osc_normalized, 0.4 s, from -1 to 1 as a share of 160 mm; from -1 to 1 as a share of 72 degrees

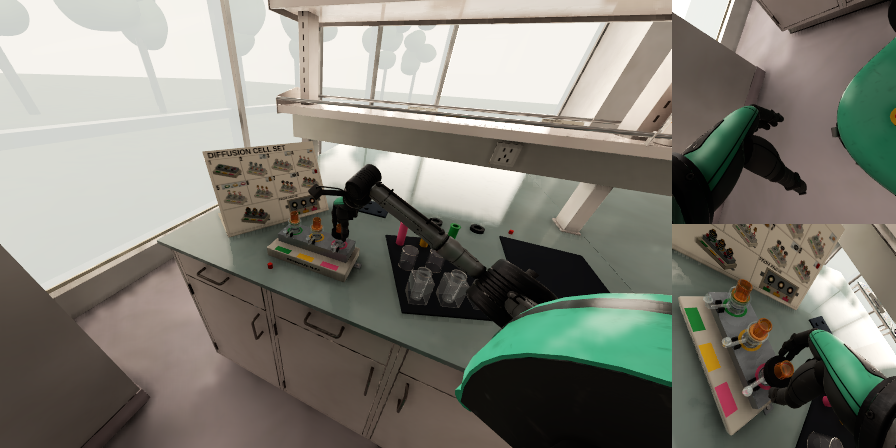R 572 -368 966, -1 -1 -100, 94 -34 0, 53, tips 14 12 124, 24 80 125, 6 81 126, -10 43 56, -22 42 51. L 131 312 419, -13 16 -98, -99 7 14, 96, tips 15 12 123, 21 -106 124, 4 -106 125, -13 -107 122, -28 -104 102. Base. Head -32 28. Camera 121 -49 1343, 70 -47 -54, -53 -85 5

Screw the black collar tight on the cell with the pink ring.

[-0.005, 0.007, 0.002, -0.005, -0.003, 0.611, -0.15, 0.008, 0.009, 0.000, 0.000, 0.000, 0.000, 0.000, 0.000, 0.000, 0.002, -0.011, 0.035, -0.001, -0.009, 0.025, 0.000, 0.000, 0.000, 0.000, 0.000, 0.000, -1.00, 0.000, 0.000, 0.000, 0.000, 0.000, 0.000, 0.000, 0.000, 0.000, 0.000, 0.000, 0.000, 0.000, 0.000, 0.000, 0.000, 0.000, 0.000, 0.000, 0.000]
